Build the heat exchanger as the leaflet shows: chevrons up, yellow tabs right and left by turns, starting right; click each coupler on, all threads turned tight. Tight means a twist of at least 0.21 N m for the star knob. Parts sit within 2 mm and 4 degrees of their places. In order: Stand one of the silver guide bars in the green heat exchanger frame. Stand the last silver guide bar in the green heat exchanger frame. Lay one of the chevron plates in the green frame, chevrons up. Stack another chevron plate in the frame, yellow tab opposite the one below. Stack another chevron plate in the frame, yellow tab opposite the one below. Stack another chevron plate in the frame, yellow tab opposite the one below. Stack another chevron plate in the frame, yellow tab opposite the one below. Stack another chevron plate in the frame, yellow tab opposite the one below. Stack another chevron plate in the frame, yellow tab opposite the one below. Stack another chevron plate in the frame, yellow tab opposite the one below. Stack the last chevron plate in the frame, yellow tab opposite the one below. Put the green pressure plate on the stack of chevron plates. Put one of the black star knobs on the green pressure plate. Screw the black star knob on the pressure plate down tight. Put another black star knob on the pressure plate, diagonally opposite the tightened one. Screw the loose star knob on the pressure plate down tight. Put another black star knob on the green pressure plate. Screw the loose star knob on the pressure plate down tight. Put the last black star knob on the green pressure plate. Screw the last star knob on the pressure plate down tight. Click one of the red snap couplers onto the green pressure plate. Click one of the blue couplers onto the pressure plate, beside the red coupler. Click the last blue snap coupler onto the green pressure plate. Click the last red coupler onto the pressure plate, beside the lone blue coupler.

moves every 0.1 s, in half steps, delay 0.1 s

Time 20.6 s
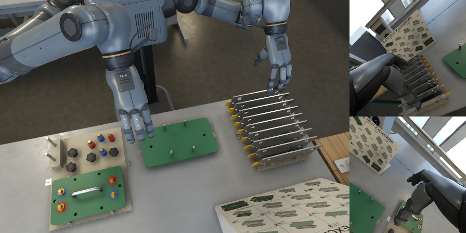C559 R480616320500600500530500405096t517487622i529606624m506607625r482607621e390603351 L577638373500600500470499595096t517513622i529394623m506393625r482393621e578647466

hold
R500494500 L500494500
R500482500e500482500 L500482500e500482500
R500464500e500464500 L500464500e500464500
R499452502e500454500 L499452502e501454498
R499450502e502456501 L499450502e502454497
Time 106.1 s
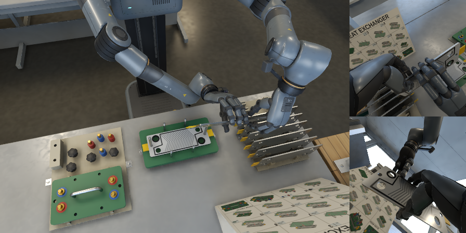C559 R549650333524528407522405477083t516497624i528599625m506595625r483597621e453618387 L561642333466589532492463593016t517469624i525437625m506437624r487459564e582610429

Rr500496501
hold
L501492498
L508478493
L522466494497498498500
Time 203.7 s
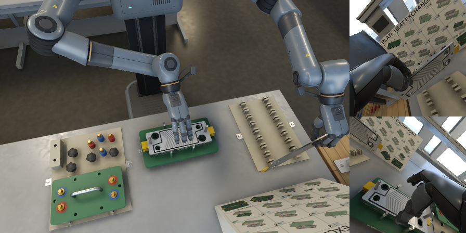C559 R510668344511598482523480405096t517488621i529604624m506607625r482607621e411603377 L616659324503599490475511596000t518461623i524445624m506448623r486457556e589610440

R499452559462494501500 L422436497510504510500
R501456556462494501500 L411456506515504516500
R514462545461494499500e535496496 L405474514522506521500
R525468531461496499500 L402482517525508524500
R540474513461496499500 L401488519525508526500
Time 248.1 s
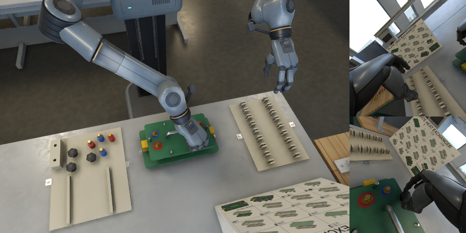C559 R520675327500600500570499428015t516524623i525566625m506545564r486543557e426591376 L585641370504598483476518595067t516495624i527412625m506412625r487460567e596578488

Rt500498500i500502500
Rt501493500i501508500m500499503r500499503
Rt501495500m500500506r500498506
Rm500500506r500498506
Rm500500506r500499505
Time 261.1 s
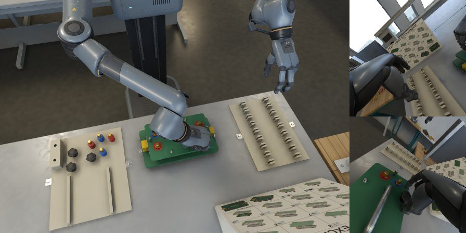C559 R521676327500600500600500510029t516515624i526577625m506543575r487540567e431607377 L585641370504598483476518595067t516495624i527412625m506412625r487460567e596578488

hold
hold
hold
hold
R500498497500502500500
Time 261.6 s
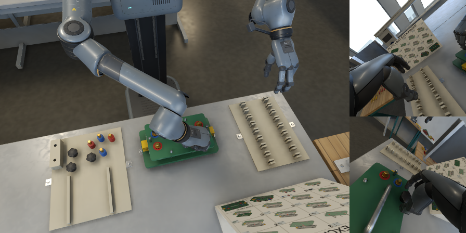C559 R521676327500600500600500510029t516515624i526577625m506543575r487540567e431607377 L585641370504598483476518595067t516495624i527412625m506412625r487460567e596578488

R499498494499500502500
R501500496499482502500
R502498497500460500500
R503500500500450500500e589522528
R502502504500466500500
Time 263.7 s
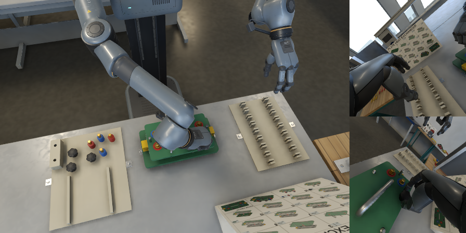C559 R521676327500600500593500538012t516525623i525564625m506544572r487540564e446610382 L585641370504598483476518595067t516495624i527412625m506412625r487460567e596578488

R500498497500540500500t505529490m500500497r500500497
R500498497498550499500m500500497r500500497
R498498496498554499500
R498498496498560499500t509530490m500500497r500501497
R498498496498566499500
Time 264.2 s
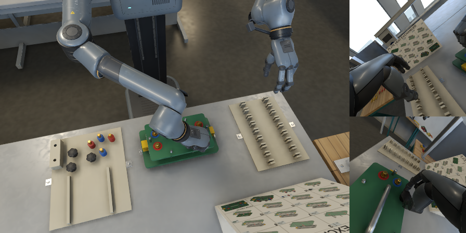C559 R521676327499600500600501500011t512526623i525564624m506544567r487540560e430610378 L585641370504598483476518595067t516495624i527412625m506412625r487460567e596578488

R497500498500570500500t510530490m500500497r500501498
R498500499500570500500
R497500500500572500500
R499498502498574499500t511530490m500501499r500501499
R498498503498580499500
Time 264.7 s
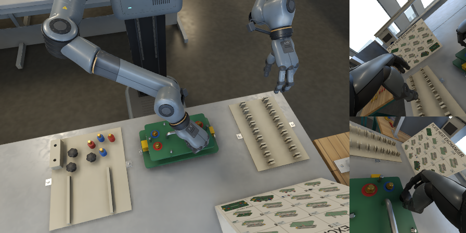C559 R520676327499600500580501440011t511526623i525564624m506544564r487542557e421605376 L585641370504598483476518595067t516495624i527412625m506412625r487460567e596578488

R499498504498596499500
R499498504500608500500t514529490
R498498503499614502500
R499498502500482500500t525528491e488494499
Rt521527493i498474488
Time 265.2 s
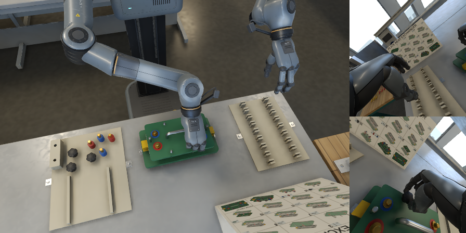C559 R522677327500600500515500401005t496530619i525559623m506545563r486542556e430612378 L586642369504598483476517595067t516495624i527412625m506412625r487460567e596578488

hold
Rt512529491i497471487
hold
Rt510522495i498477491
Rt504508499i499493498
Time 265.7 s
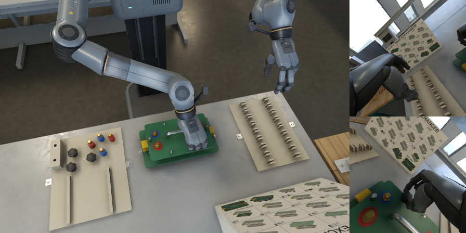C559 R521676327501600500541500409008t502528621i525562625m506545563r486542556e424610377 L585642370504598483476518595067t516495624i527412625m506412625r487460567e596578488

Rt501500500i500501500
Rt501499500i500502500
Rt501498500i500502500
Rt501498500i500502500
Rt504494500i501505499m500500502r500499502
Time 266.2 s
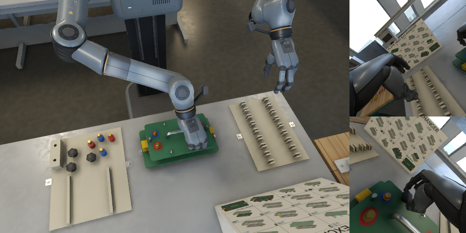C559 R521676328501600500541500409013t502526622i525566625m506545563r486542556e425610377 L585641370504598483476518595067t516495624i527412625m506412625r487460567e596578488

Rt509490501i501511499m500500506r500499505
Rt510490501i501514499r500499505
Rt509494501i501508500m500500506r500499506
Rt506498501i500502500m500500505r500499505
Ri500498501m500499505r500499504
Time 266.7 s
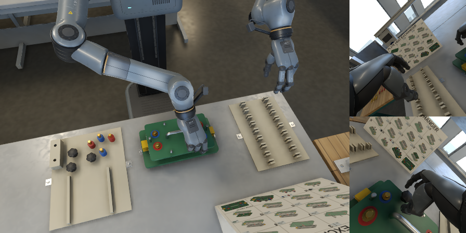C559 R521676328501600501541500409030t514515623i526579624m506544571r487541563e425610377 L585641370504598483476518595067t516495624i527412625m506412625r487460567e596578488

Rt502500501
Rr500500501
Rr500500501
hold
R500498500
R496498499499500502500
R494498498498496503500
R496500499500468503500
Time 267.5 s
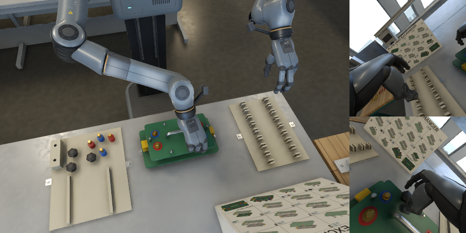C559 R520676328500600500541500409029t516515624i526577625m506543575r487540567e425610377 L585641370504598483476518595067t516495624i527412625m506412625r487460567e596578488

R498500499502444501500
R500498497500458500500
hold
R500500500
hold
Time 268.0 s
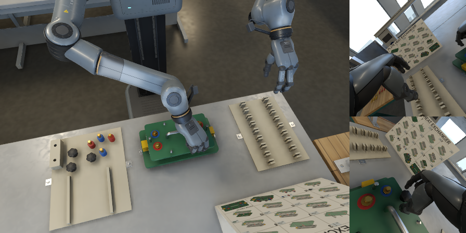C559 R520676327499600500564501423029t516515624i526577625m506543575r487540567e421608377 L585641370504598483476518595067t516495624i527412625m506412625r487460567e596578488

hold
hold
hold
R498500499500500497500
R497500498500494497500
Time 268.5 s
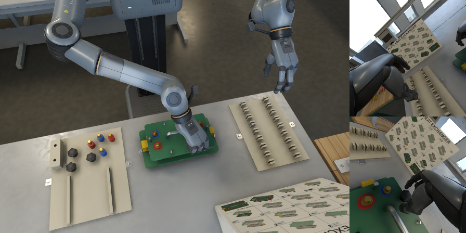C559 R520676327499600500564501423029t516515624i526577625m506543575r487540567e421608377 L585641370504598483476518595067t516495624i527412625m506412625r487460567e596578488

R497500498501466498500
R500500497500440500500
R500498497498452499500e501476496
hold
R500498500501496498500
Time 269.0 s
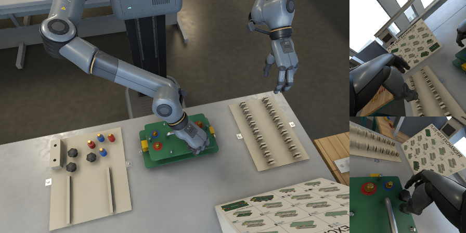C559 R520676326500600499585499447029t516515624i526577625m506543575r487540567e420605377 L585641370504598483476518595067t516495624i527412625m506412625r487460567e596578488

Rt501503500i500497500
Rt500505500i499494500
Rt500505500i499494500
Rt500505500i499494500
Rt500505500i499494500
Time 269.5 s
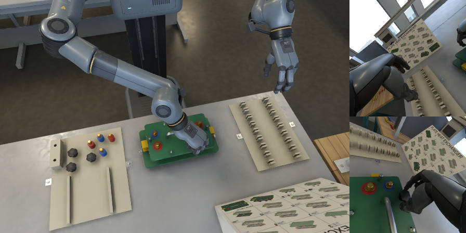C559 R520676326501600500585499447021t517520624i526571625m506543575r487540567e420605376 L585641370504598483476518595067t516495624i527412625m506412625r487460567e596578488

Rt500505500i499494500
Rt500505500i499493500
Rt500505499i500499499
Rt501510498i499488497m500500499r500500499
Rt502520494i498478492m500500497r500500497
R499500502500502500500t503529489i497468486
R499500502500522503500m500500497r500500497
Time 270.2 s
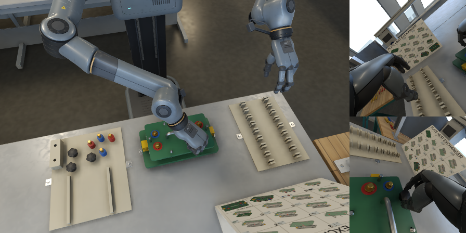C559 R520676326501600500585499447013t516526624i525566625m506543573r487540566e420605376 L585641370504598483476518595067t516495624i527412625m506412625r487460567e596578488

R497500500500546503500t504529490m500500497r500500497
R497500500500558500500t506529490m500500497r500500497
R497500500500560500500t509529490m500500497r500500497
R494498501499560502500
R493498500499560502500t515528490m500500497r500501497
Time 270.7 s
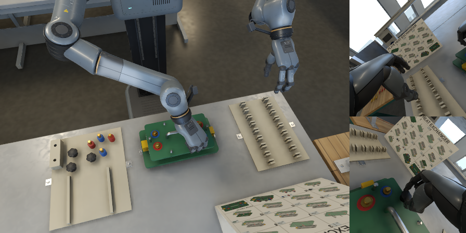C559 R520676327501600500559500420010t508528622i525564625m506543569r487540561e421608377 L585641370504598483476518595067t516495624i527412625m506412625r487460567e596579488

R493498500499562502500t518528491m500500497e535508503
R491498498499564502500t522528491m500500497r500501498
R488496499500564503500
R487496500500566503500t529528491i498473487m500501498r500501499 L494496501
R484496501499568504500t522527493i498471487e558504513
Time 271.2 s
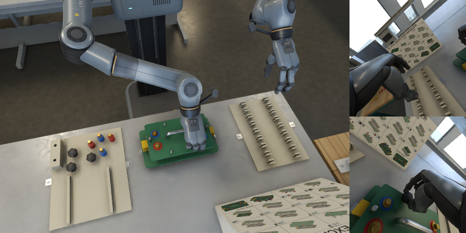C559 R522677327502600500512500401004t497531620i525560624m506544564r487541557e430612378 L586642370504598483475517595067t516495624i527412625m506412625r487460567e596579489

R482494504499570504500e561500515
R479494504501572506500t524530492r500501499 L494496505
R477498500501570506500
R474498501502568504500
R472496504502568504500
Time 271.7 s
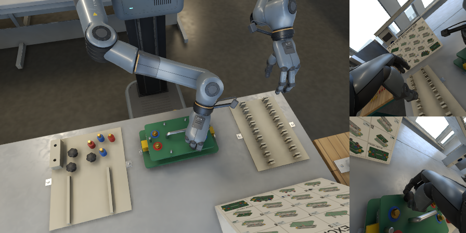C559 R523676327502600499458500409002t498532620i524557624m506545563r486543556e447614383 L586642369504599483475517595067t516495624i527412625m506412625r487460567e596579488

R471496509504566505500 L489492504
R470496513504562505500e585490550
R469494515504546505500t521529491i498476487e566486542
R470494517504524505500e527494520
hold
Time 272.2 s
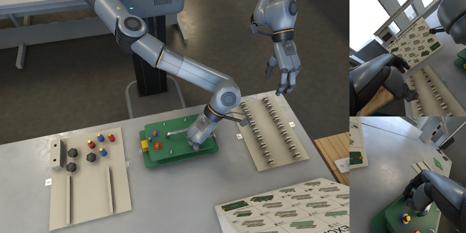C559 R524677326502600498420500440000t506534621i524551623m506545563r486543556e467613394 L587643368504599483475517595067t516495624i527412625m506412625r487460567e596579488

hold
R488488509498500499500 B500500500
hold
R488490509
Rt509524490i499493496
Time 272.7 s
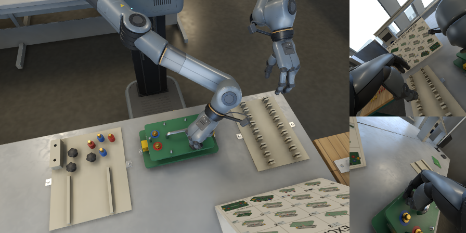C559 R524676327502600497419500441000t510539621i523537616m506545563r486543556e469613396 L585642370504598483475517595067t516495624i527412625m506412625r487460567e596579488

Rt509524490
Rt509524490
Ri499493496
R489494492t509524490
R494488491 L497500498
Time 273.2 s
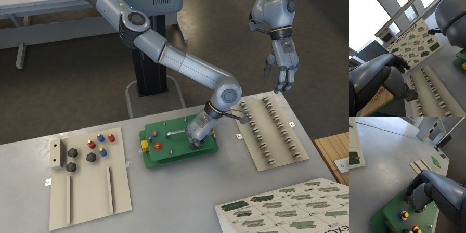C559 R524676328502600497419500441000t511539621i523536616m506545563r486543556e469613397 L585641370504598483475518595067t516495624i527412625m506412625r487460567e596579488

R496480492t508524490i500493495
R496472492e489478484
R490474493t507520491i500495496m500500501r500500501e481472478
R487486500504498501500t504498500i501510504m500499503r500499504
R484494501t500477505i503531509m500499507r500499505 L502500501
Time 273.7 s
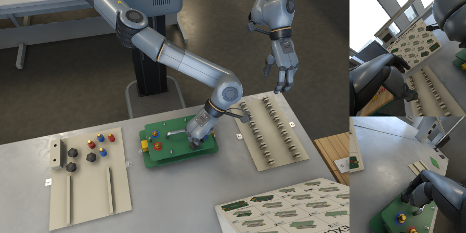C559 R523671327502600497419500442000t512549618i523536616m506545563r486543556e468610394 L585641369504598483476518595067t516495624i527412625m506412625r487460567e596579488

R483500502505500504500t498469505i503539508m500500510r500498507
R486498502505488504500t498471504m500500508r500499506e474484475
R492500501503460502500t503482501i502517501r500499505e438480456
R494500498502436501500m500500502
R495500496503420500500t504497501i500502500
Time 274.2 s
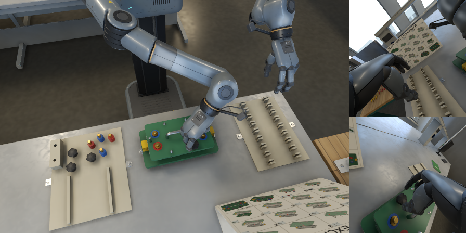C559 R520671327499600500427499432025t511518623i526576625m506544574r487541565e458606387 L585641370504598483475518595067t516495624i527412625m506412625r487460567e596579488

R494500495501404498500 L497500498
R497500498501394498500t502500500 L498500499
R498500499501390498500e402478474
R500500497501390498500t501500500i500499500
R500498497501390498500e426482492
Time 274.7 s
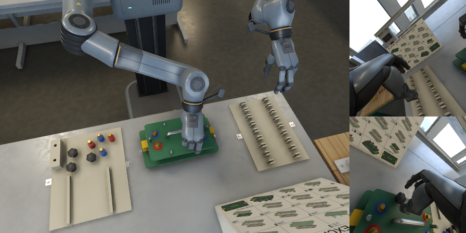C559 R519671327499600500507500400029t516515623i526578625m506544575r487540566e432601377 L585642370504598483475518595067t516495624i527412625m506412625r487460567e596579488

R500504497501410498500t501500500
R501516496501454498500
R502524497501486498500
R503522500
R500516500
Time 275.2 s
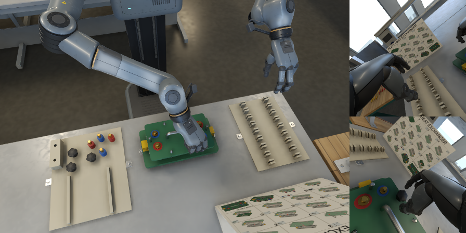C559 R519674326499600500563501423029t517515623i526577625m506544575r487540566e421600376 L585641370504598483475518595067t516495624i527412625m506412625r487460567e596579488

hold
hold
hold
hold
hold
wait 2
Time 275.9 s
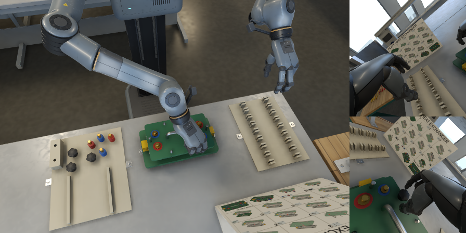C559 R519676326499600500563500423029t517515623i526577625m506544575r487540566e422602376 L585641370504598483475518595067t516495624i527412625m506412625r487460567e596579488

R503502502500504500500
R508502503500500500500
R508502503500472500500e503490500
R503502500500442500500e504468498
R500500497500442497500
R500496497500468497500
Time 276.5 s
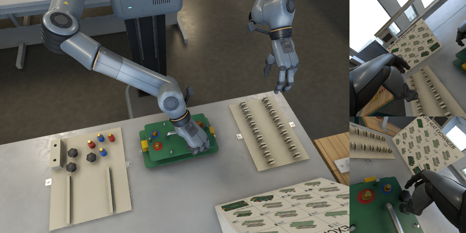C559 R520676327499600500577501437029t517515623i526577625m506544575r487540566e423599376 L585641370504598483475518595067t516495624i527412625m506412625r487460567e596579488

hold
hold
R500500500500500500500t500505500i500495500
hold
Ri500495500
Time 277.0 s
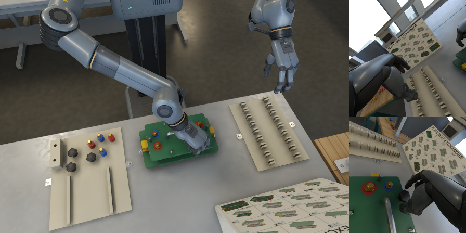C559 R520676326500600499586499448027t517516623i526576625m506544575r487540566e423597376 L585641370504598483475518595067t516495624i527412625m506412625r487460567e596579488

Rt500504500i500494500
Ri500494500
Rt500503500i500494500
Rt500504500i500494500
Rt500504500i500499500
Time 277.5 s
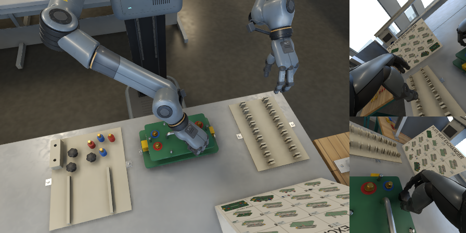C559 R520676326500600500586499448016t517522623i525567625m506544575r487540566e423597376 L585641370504598483475518595067t516495624i527412625m506412625r487460567e596579488

Ri499495499
Rt501514497i499484495m500500498r500500498
Rt502524492i498474489m500500497r500500497
Rt503528490i498471486m500500497
R499500502500504500500t504530490i498470486m500500497r500500497
R499500502500510500500m500500497r500500497
R497500500502516501500m500500497
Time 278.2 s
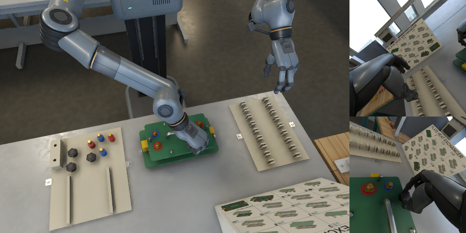C559 R520676326500600500584499446012t515525623i525564625m506544571r487541562e423598376 L585642370504598483475518595067t516495624i527412625m506412625r487460567e596579488

R497500500502518501500m500500497r500500497e503498500
R497500500500518500500
R497500500498518499500t508529490m500500497r500501497
R497500500500518500500
R497500500499518502500m500500497r500501498
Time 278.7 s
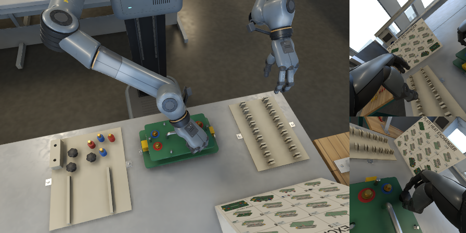C559 R520676327500600500575500433012t512526623i525564625m506544566r487541558e423598376 L585642370504598483475518595067t516495624i527412625m506412625r487460567e596579488

R497498500499520502500
R497498498500520500500t512528491m500501498r500501499
R497498498500518500500
R497498498500514500500
R498500499500498500500t515529490
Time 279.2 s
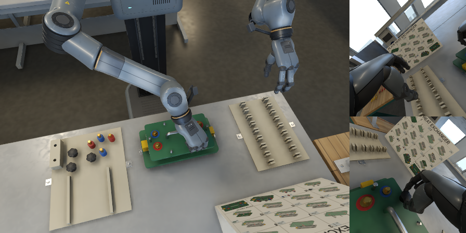C559 R520676327500600500563500423011t509526622i525563625m506545563r486542557e423600376 L585642370504598483475518595067t516495624i527412625m506412625r487460567e596579488

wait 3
Rt516529490
Rt511522494i498478491
R497498500t504508499i499492498
Rt500499500i500501500
Ri500501500
Rt501498500i500501500
Rt501498500i500501500
